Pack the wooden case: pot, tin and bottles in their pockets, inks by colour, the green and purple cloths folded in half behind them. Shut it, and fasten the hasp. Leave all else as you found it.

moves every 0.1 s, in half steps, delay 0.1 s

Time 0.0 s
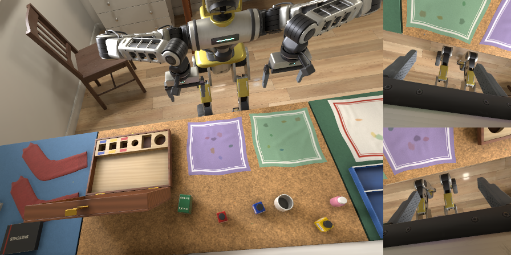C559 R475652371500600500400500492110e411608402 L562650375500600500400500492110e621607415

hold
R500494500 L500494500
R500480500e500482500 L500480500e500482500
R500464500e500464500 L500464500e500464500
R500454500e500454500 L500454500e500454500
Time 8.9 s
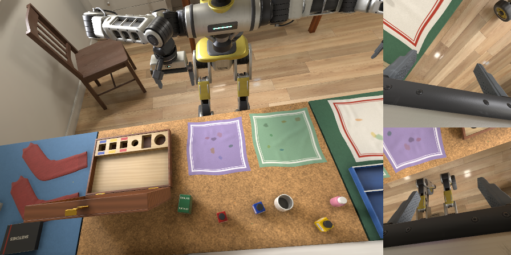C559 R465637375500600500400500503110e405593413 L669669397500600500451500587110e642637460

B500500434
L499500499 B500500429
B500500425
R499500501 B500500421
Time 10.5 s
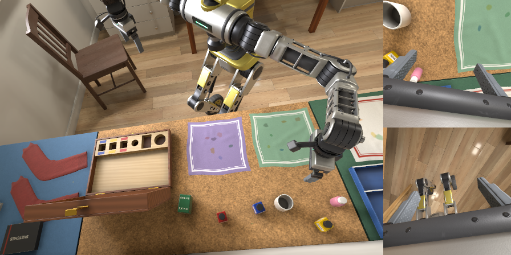C559 R416637438500600500434500575110e402593508 L571669305500600500530500596110e599637368

L503500500 B500500491
B505500500
R501500499 B516500507
B531500513
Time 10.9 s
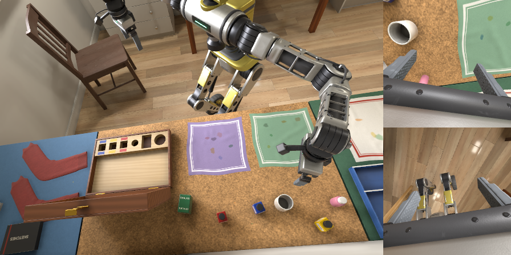C559 R415637441500600500436500577110e403593511 L566669303500600500533500594110e595637364

B544501518
B553501522
L501500499 B558501525
L501500501 B560501526
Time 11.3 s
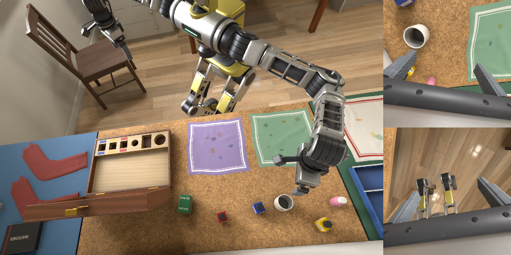C559 R403637424500600500432500574110e388593494 L561669294500600500528500596110e587637357

B558502525
B551502522
B541501517
L500500500 B529500512
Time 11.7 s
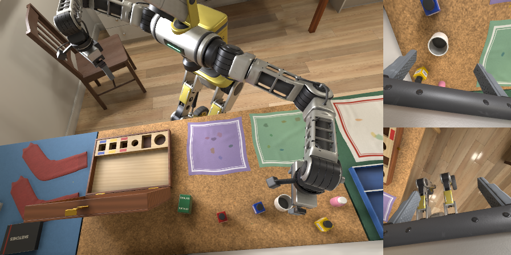C559 R387637399500600500427500568110e367593468 L555669282500600500521500598110e576637347

B515500507
hold
hold
hold
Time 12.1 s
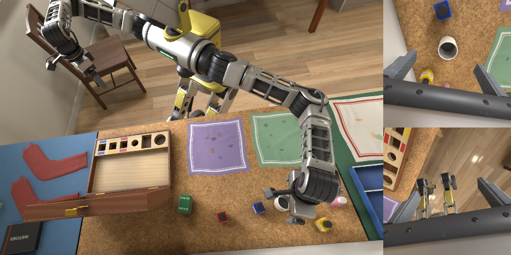C559 R383637391500600500425500566110e361593459 L553669277500600500518500598110e573637343

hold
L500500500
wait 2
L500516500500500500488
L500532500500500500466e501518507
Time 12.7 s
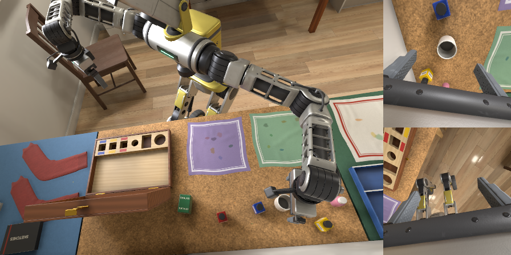C559 R383637391500600500425500567110e361593459 L553669278500600500518500598110e573637343

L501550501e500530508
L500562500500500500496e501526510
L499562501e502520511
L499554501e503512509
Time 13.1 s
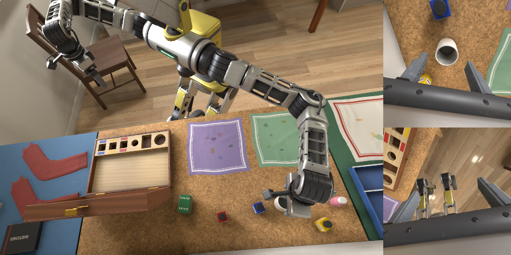C559 R383637391500600500425500567110e361593459 L553679278500600500518500598072e573642345

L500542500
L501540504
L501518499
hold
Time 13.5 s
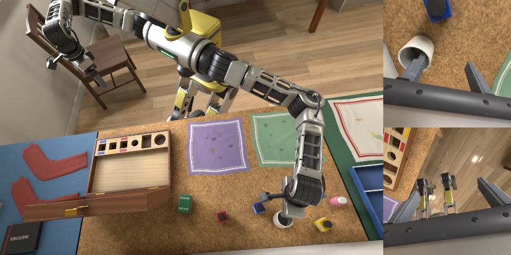C559 R383637391500600500425500567110e361593459 L553689278500600500518500598072e573644346

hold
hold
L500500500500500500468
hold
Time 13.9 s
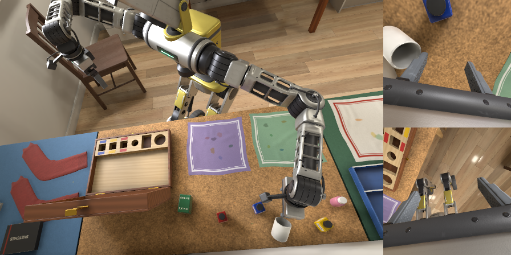C559 R383637391500600500425500567110e361593459 L553689278500600500518500598072e573644346

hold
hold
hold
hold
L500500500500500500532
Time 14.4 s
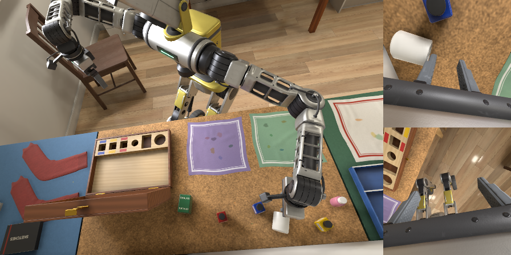C559 R383637391500600500425500567110e361593459 L553689278500600500518500598040e573644346

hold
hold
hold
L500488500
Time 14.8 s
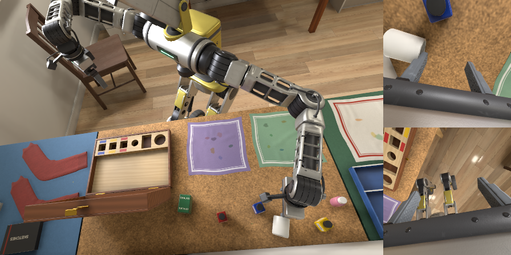C559 R383637391500600500425500567110e361593459 L553689278500600500518500598072e573644346

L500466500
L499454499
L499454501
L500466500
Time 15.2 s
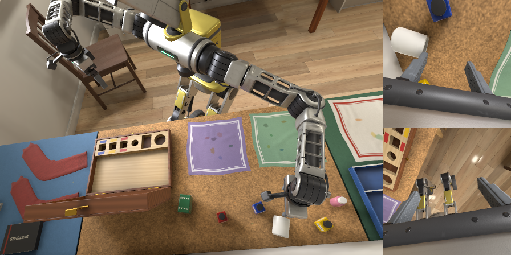C559 R383637391500600500425500567110e361593459 L553682278500600500518500598072e573643345

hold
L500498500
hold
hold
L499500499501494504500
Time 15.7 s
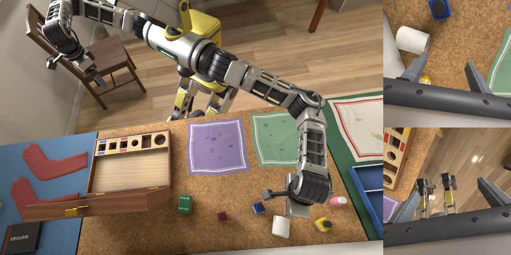C559 R383637391500600500425500567110e361593459 L553679278500600500518500598072e573643345

L496500496500486508500
L495500494500476511500
L495502494501470516500
L493502493501468518500
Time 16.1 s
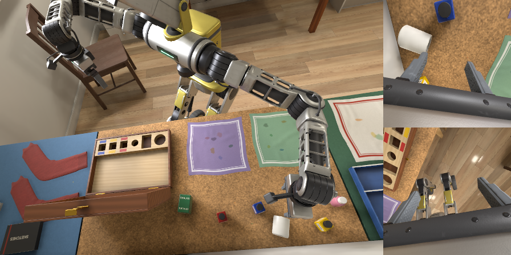C559 R383637391500600500425500567110e361593459 L552679277495600500508500600072e573643344

L493502490499468517500e503502506
L493500490499468517500
L493500490498466518500
L493500490495466518500
